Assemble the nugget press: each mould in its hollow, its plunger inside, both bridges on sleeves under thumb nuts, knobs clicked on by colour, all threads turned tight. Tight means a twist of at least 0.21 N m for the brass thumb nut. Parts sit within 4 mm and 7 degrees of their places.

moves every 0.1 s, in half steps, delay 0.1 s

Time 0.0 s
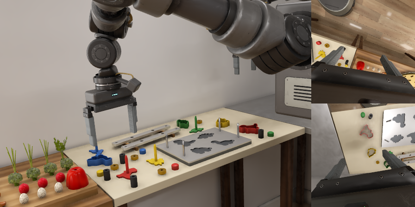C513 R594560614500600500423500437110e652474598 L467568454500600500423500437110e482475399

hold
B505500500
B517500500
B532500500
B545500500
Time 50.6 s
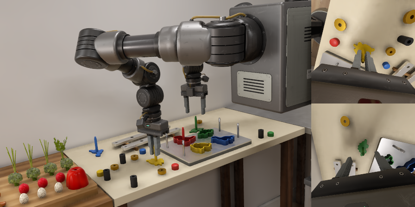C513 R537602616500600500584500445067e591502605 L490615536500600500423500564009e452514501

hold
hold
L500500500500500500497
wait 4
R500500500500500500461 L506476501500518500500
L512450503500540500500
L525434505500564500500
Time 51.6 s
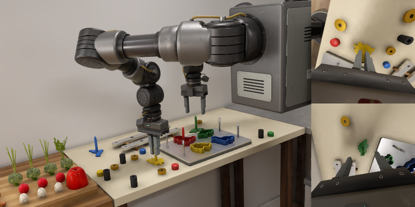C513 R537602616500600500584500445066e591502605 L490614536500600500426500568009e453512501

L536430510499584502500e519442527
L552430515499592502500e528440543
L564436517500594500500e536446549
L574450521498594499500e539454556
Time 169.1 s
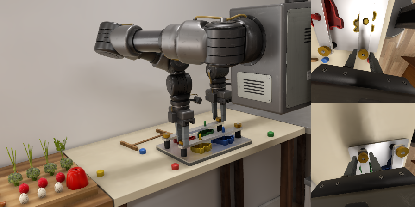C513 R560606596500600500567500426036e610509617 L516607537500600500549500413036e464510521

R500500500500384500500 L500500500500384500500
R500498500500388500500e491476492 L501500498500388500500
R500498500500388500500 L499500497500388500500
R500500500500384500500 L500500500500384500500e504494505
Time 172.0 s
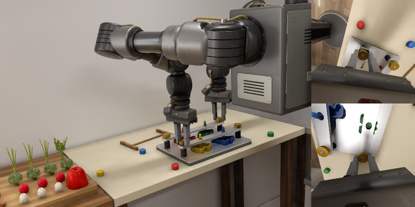C513 R561607597500600501425500566027e606500614 L516607537500600500441500581029e464510520

R498500499500614500500 L501500498500614500500e502496504
R497498501500614500500 L501500498500614500500
R497498501500618500500 L501500498500614500500
R497498501500616500500e509520508 L499500497500614500500
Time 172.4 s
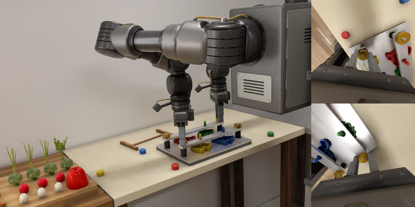C513 R561607596501600500501500600027e608505616 L516607537500600500522500597029e465509521

R497500501500616500500 L500500496500614500500
R498500503502618501500 L500500496500614500500
R498500503502616501500e509518505 L500500496500614500500e500494500
R498500503500616500500 L499500495500614500500
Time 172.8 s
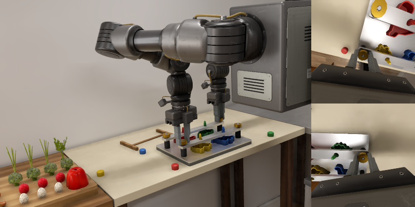C513 R561607596501600500576500565027e610510617 L516607537500600500587500549029e465510521

R498500503500616500500e505510503 L499500495500614500500
R500500504502618501500e503498502 L499500495500616500500
R500500504503616499500 L499500495500614500500
R501500503501614498500e502500504 L496500495499614502500
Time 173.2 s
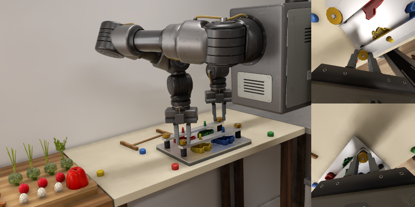C513 R560607596500600499599500485027e611512618 L516607537500600501594500466029e465509521

R501500503500616500500e502492501 L496500495499614502500
R502498504501616498500 L496500495499614502500
R502498504501616498500e500500500 L496500495499612502500e500496500
R503498502501616498500e502496504 L495500497499614502500
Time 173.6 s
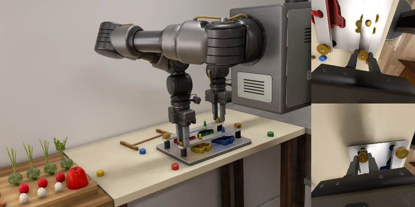C513 R560607596500600499554500416027e611513618 L516607537501600501538500407029e464510520

R502500501501616498500 L495500497501616503500
R502500501498616499500e502496501 L495500497501614503500
R502500501498616499500 L495500497501612503500
R503500499499608497500e501504503 L497500498500606500500
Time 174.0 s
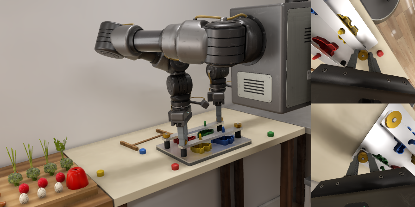C513 R560607596499600500473499404027e611513618 L516607537501600500456500410029e465510521

R503498499500570500500 L497500498500568500500
L496500500500526500500
hold
hold
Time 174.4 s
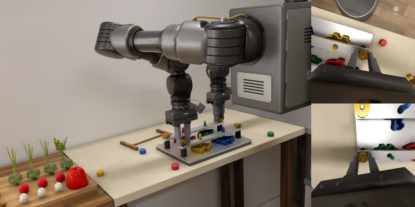C513 R560607597499600500428500430027e612514618 L516607537501600500417500444029e465510521

R501498498498500499510 L496500500502498501510
R501498498498500499509 L496500500502498501507
hold
R501498498500498500500
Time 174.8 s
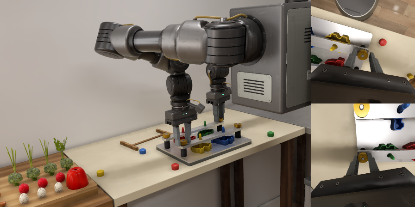C513 R560607597500600500428499431027e612514618 L516607537500600500417500444036e464510521

L503498499
hold
hold
hold
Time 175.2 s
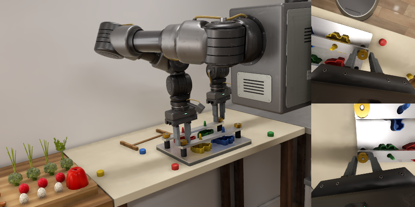C513 R560607596500600500428499430036e612514618 L516607537500600500418500443036e464510521

R500500500500492500500 L500500500500492500500
R500500500500454500500 L500500500500454500500e503496502
R502500501500412500500 L500500500500412500500
R500500500500390500500e494478499 L500500500500390500500
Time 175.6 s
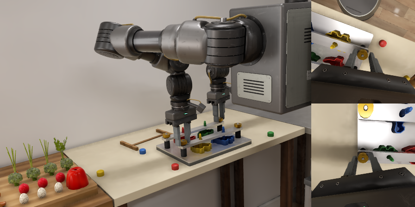C513 R560607596500600500438499421036e612513618 L516607537500600500426500433036e465509521

R500498500500386500500 L500498500500386500500
R500500500500386500500 L501500498500386500500
R501502498500386500500e491478495 L500502500500386500500e502498501
R500500500500384500500 L499500502500386500500
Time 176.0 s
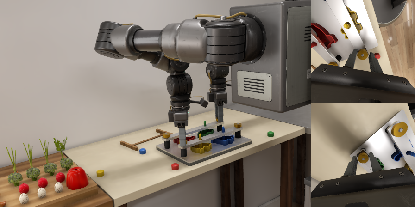C513 R560607596500600499516499401036e610509617 L516607536500600500500500400036e465510521

R500498500500386500500 L500498500500386500500
R500498500500386500500e489472491 L501498498500386500500
R500500500500388500500 L501500498500386500500
R500500500499386502500 L500500500500386500500e500500500
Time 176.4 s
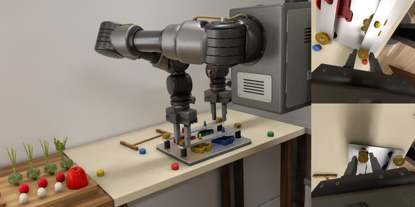C513 R560607596501600500585499447036e608504616 L516607537500600500575500433036e465510521

R500500500499386502500 L500500500500386500500
R502500501500386500500e487474490 L500500500500386500500e502496501
R500498500500386500500 L500500500500386500500
R498498499500386500500e494488494 L500500500500386500500
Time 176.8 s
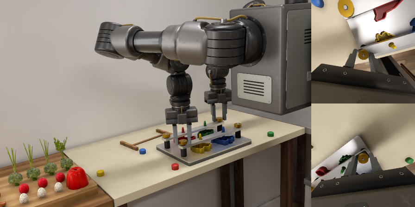C513 R561607597501600500596499529036e605499614 L516607537500600500599500512036e465510521

R501500498500386500500 L501500498500384500500
R502500501499386502500e503500502 L500498500500386500500
R502498501499386502500e506506506 L500498500500386500500
R500500500500386500500 L500500500499386502500
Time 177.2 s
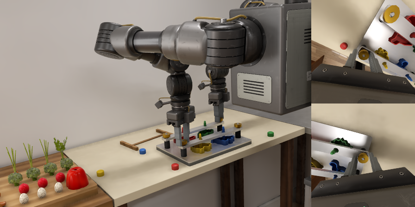C513 R560607596500600500542500591036e604497613 L516607537500600500557500582036e464510521

R500502500500386500500e500502500 L500502500499386502500e502498504
R498500499500386500500 L500500500500386500500
R500500500500386500500e503502502 L500498500500386500500
R500498500500386500500 L501498498500386500500
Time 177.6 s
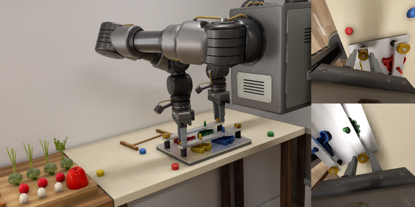C513 R560607596500600500460500592036e604497613 L516607537500600500476500597036e465510521

R502500501499386502500e505502503 L501500498500386500500e500498500
R500500500499386502500e505502503 L500500500500386500500
R500500500500394500483 L502500501500394500483
R500500500500432500500 L502500501500432500500
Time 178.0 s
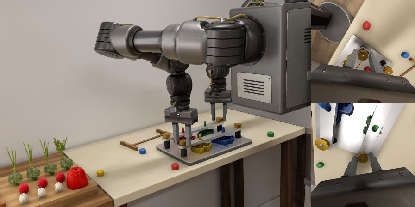C513 R560607596499600500405499531036e605497613 L516607536500600500412500547036e465510521

R498498499500476500500 L498500499500476500500
L498500499
R501498498500508500500 L498500499500508500500
R501500498500548500500 L498500499500548500500
